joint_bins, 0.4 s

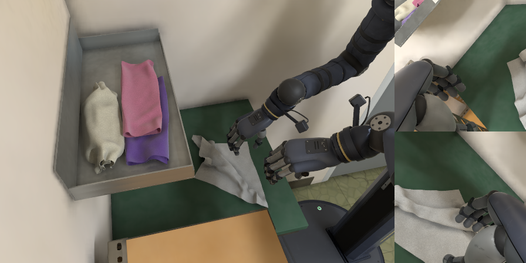R joints -14 18 -14 120 0 -64 20, 415 -202 81, 5 -2 -100, 100 5 5, 50, tips 15 14 124, 21 79 126, 4 80 125, -13 80 121, -28 82 110. L joints 75 29 -101 130 22 -78 85, 421 -7 246, 15 -6 -99, -89 43 -16, 47, tips 14 -16 124, 21 -78 125, 4 -78 126, -13 -79 122, -28 -81 110. Torso joints 917. Camera 713 286 818, -18 -62 -76, -96 28 -1

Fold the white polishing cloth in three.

123 136 135 130 135 133 126 134 128 128 128 128 128 128 128 128 128 128 128 128 128 128 128 113 116 118 105 117 140 129 128 129 129 128 128 128 128 128 127 128 128 128 128 128 128 128 127
